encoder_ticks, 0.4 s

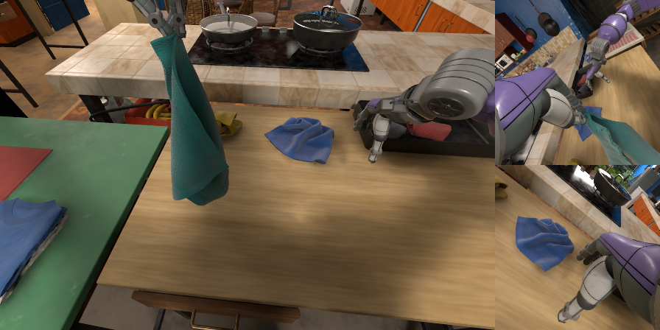R joints 116 67 -95 112 -123 62 -122, 545 -276 962, 0 0 -100, 100 -6 0, 90, tips 15 -6 124, 21 99 126, 4 99 125, -13 100 122. L joints 143 53 -92 97 133 -62 -31, 488 100 1212, 6 -23 -97, -26 93 -24, 0, tips 15 -40 125, 21 -55 127, 5 -46 124, -13 -47 122. Torso joints 426. Base. Head 0 49. Camera 166 0 1305, 66 0 -75, 0 -100 0
3364,2805,965,3318,644,2752,657,90,15,-6,124,21,99,126,4,99,125,-13,100,122,3674,2652,1003,3149,3565,1342,1698,0,15,-40,125,21,-55,127,5,-46,124,-13,-47,122,426,0,0,2048,2049,2602

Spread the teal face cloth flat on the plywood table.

3364,2805,965,3318,644,2752,657,90,15,-6,124,21,99,126,4,100,125,-13,100,122,3674,2652,1003,3148,3565,1342,1697,0,17,-66,115,20,-38,120,5,-42,122,-13,-47,122,426,0,0,2048,2050,2602
